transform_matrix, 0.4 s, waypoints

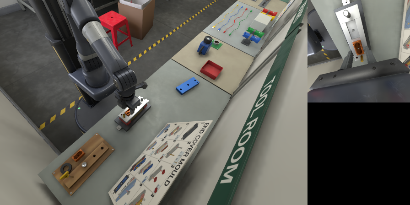R 449 -90 99, 0 0 -100, 100 -1 0, 38. Base. Camera 711 -314 721, -26 46 -85, 78 62 9
matrix: 0.005 1.000 -0.002 0.449 1.000 -0.005 0.003 -0.090 0.003 -0.002 -1.000 0.099; gripper: 0.038
base: 0.000 0.000 0.000

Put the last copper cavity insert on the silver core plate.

matrix: 0.011 1.000 -0.004 0.437 1.000 -0.011 -0.002 -0.176 -0.002 -0.004 -1.000 0.130
